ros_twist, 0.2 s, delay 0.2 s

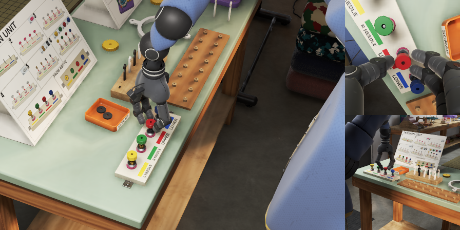R 566 109 932, 0 0 -100, 96 -28 0, 27, tips 0 -26 176, 15 24 178, -15 24 178. Base. Camera -86 1071 2071, 37 -62 -69, -82 -56 6

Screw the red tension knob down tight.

twist: {linear: {x: 0.000, y: 0.000, z: 0.000}, angular: {x: 0.00, y: 0.00, z: 0.00}}
gripper: {position: 0.014}
thumb: {thumb_x: 0.000, thumb_y: 0.006, thumb_z: 0.001}
index: {index_x: 0.000, index_y: -0.003, index_z: 0.003}
middle: {middle_x: 0.000, middle_y: -0.019, middle_z: 0.000}
cmd_vel: {linear: {x: 0.000, y: 0.000}, angular: {z: 0.00}}
